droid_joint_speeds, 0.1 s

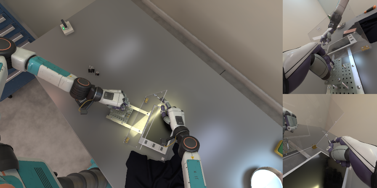R joints 74 41 -107 85 -8 16 109, 537 -32 50, -9 57 -82, 71 62 35, 0, tips 33 78 94, 28 115 114, 5 29 74, -8 26 68, -19 29 65. L joints 66 66 -100 126 18 -20 55, 410 99 70, 17 -30 -94, -66 67 -33, 0, tips 21 -44 80, 19 -41 115, 6 -36 87, -9 -31 78, -20 -32 71. Torso joints 495. Camera 362 -181 886, 18 32 -93, 76 -64 -8

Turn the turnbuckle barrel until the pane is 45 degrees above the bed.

[-0.05, 0.09, 0.00, 0.18, -0.01, -0.11, -0.05, 1.00, 0.000, 0.000, 0.000, 0.000, 0.000, 0.000, 0.000, 0.000, 0.000, 0.000, 0.000, 0.000, 0.000, 0.000, 0.000, 0.00, 0.01, 0.00, 0.00, 0.00, 0.01, 0.00, 1.00, 0.000, 0.000, 0.000, 0.000, 0.000, 0.000, 0.000, 0.000, 0.000, 0.000, 0.000, 0.000, 0.000, 0.000, 0.000, 0.000]
